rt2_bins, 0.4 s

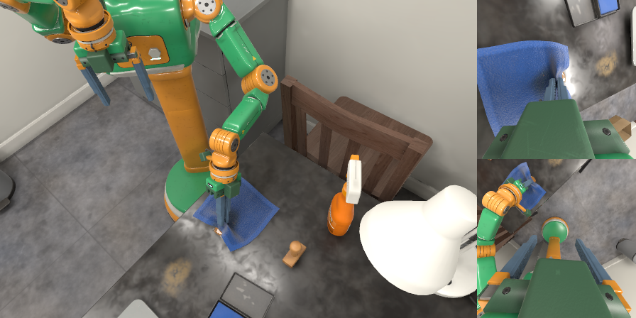R 329 10 1109, 0 0 -100, 0 -100 0, 80. L 476 158 785, 42 -15 -90, 55 -75 38, 4. Camera 825 238 1576, -56 -3 -83, 8 99 -8

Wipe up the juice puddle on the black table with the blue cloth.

0 128 128 128 128 128 128 0 123 103 126 128 128 128 255
